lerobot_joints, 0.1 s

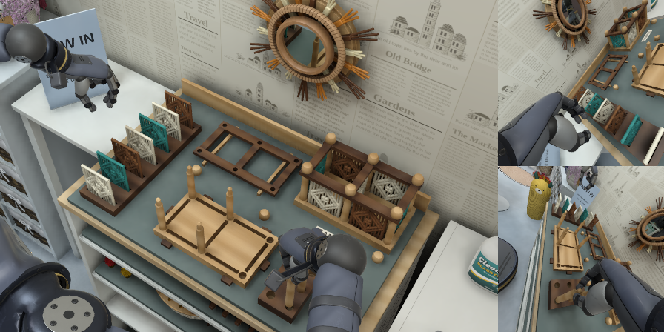R joints 71 78 -74 110 109 -60 -42, 458 -300 963, 0 0 -100, 40 92 0, 0, tips 15 35 123, 17 55 125, 6 44 69, -10 40 61, -21 40 55. L joints 89 75 -84 129 68 -66 44, 468 257 1017, 0 0 -100, -96 26 0, 20, tips 15 -30 124, 24 -64 125, 6 -65 125, -10 -40 66, -21 -39 60. Torso joints 688. Base. Camera -23 -618 1931, 48 43 -76, 68 -74 1
{"right_j1.pos": 71.2, "right_j2.pos": 78.1, "right_j3.pos": -74.0, "right_j4.pos": 109.7, "right_j5.pos": 109.3, "right_j6.pos": -59.8, "right_j7.pos": -41.8, "right_grip.pos": 0, "right_thumb_x.pos": 14.7, "right_thumb_y.pos": 35.3, "right_thumb_z.pos": 123.4, "right_index_x.pos": 16.8, "right_index_y.pos": 55.2, "right_index_z.pos": 124.9, "right_middle_x.pos": 6.1, "right_middle_y.pos": 43.5, "right_middle_z.pos": 69.2, "right_ring_x.pos": -9.6, "right_ring_y.pos": 40.4, "right_ring_z.pos": 61.3, "right_little_x.pos": -20.6, "right_little_y.pos": 39.5, "right_little_z.pos": 55.4, "left_j1.pos": 88.9, "left_j2.pos": 75.0, "left_j3.pos": -83.8, "left_j4.pos": 129.2, "left_j5.pos": 68.5, "left_j6.pos": -65.8, "left_j7.pos": 43.5, "left_grip.pos": 21, "left_thumb_x.pos": 15.1, "left_thumb_y.pos": -29.7, "left_thumb_z.pos": 124.4, "left_index_x.pos": 23.9, "left_index_y.pos": -64.4, "left_index_z.pos": 125.3, "left_middle_x.pos": 6.0, "left_middle_y.pos": -64.6, "left_middle_z.pos": 125.4, "left_ring_x.pos": -9.9, "left_ring_y.pos": -40.0, "left_ring_z.pos": 66.4, "left_little_x.pos": -21.2, "left_little_y.pos": -39.0, "left_little_z.pos": 59.8, "t1.pos": 687.5, "forward.pos": 0.0, "left.pos": 0.0, "turn_left.pos": 0.0}

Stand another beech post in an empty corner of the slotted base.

{"right_j1.pos": 72.6, "right_j2.pos": 75.1, "right_j3.pos": -73.2, "right_j4.pos": 113.5, "right_j5.pos": 105.4, "right_j6.pos": -59.9, "right_j7.pos": -33.4, "right_grip.pos": 0, "right_thumb_x.pos": 16.4, "right_thumb_y.pos": 45.1, "right_thumb_z.pos": 120.3, "right_index_x.pos": 18.2, "right_index_y.pos": 45.8, "right_index_z.pos": 120.9, "right_middle_x.pos": 6.1, "right_middle_y.pos": 43.5, "right_middle_z.pos": 66.2, "right_ring_x.pos": -9.7, "right_ring_y.pos": 40.4, "right_ring_z.pos": 58.3, "right_little_x.pos": -20.6, "right_little_y.pos": 39.5, "right_little_z.pos": 53.4, "left_j1.pos": 88.8, "left_j2.pos": 75.0, "left_j3.pos": -83.8, "left_j4.pos": 129.1, "left_j5.pos": 68.5, "left_j6.pos": -65.7, "left_j7.pos": 43.4, "left_grip.pos": 21, "left_thumb_x.pos": 15.2, "left_thumb_y.pos": -29.5, "left_thumb_z.pos": 124.4, "left_index_x.pos": 24.2, "left_index_y.pos": -64.0, "left_index_z.pos": 125.7, "left_middle_x.pos": 6.0, "left_middle_y.pos": -64.8, "left_middle_z.pos": 125.5, "left_ring_x.pos": -10.0, "left_ring_y.pos": -40.0, "left_ring_z.pos": 66.3, "left_little_x.pos": -20.6, "left_little_y.pos": -39.0, "left_little_z.pos": 59.8, "t1.pos": 687.4, "forward.pos": 0.0, "left.pos": 0.0, "turn_left.pos": 0.0}
